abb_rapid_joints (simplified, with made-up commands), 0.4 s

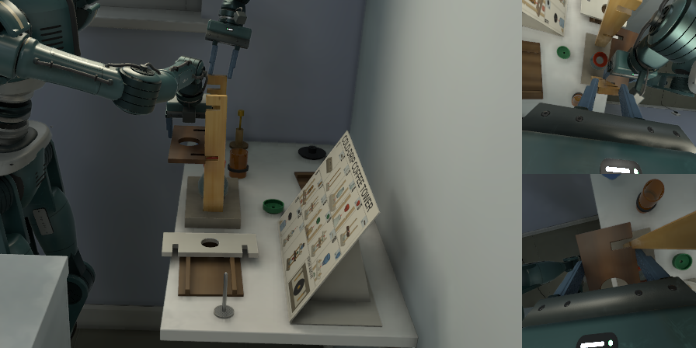R joints 74 -8 -95 75 81 -62 -17, 377 204 183, -5 37 -93, 99 16 1, 89. L joints 112 57 -114 97 123 -76 -48, 448 233 347, -11 -38 -92, -98 -11 16, 38. Torso joints 489. Base. Camera 709 -1516 890, -7 90 -42, 99 11 6
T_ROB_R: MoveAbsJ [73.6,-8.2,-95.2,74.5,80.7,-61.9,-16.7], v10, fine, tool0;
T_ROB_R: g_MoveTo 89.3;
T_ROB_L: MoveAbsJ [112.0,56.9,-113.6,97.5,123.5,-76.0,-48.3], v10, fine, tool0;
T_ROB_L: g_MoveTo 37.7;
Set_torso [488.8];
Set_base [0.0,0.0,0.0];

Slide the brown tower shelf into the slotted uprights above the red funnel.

T_ROB_R: MoveAbsJ [73.7,-9.0,-94.6,71.4,81.6,-62.4,-19.8], v40, fine, tool0;
T_ROB_R: g_MoveTo 78.4;
T_ROB_L: MoveAbsJ [109.9,57.4,-114.8,98.6,121.1,-73.2,-48.8], v40, fine, tool0;
T_ROB_L: g_MoveTo 36.6;
Set_torso [487.6];
Set_base [0.1,0.0,0.0];
